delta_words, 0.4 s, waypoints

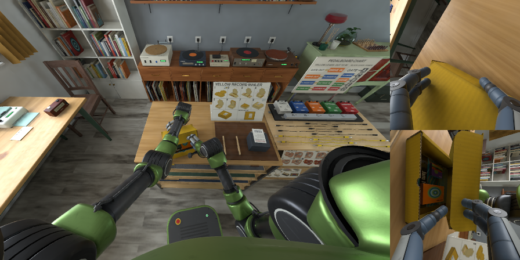R -23 671 405, -51 47 72, -28 -88 38, 26, tips 0 -22 146, 12 20 147, -12 22 147. L -150 746 563, -60 80 -3, 67 52 53, 91, tips 0 55 145, 12 -53 147, -12 -53 146. Base. Head -10 54. Camera 833, 0 81 59, 100 0 0

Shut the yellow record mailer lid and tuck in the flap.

R right 2 down 18 near 8 tipaway 0 close 2t500501500i500501500m500497500 L down 2 near 2 tipaway 1 ccw 2 tipright 3 close 2t500498500i500499500m500502500 B500500500
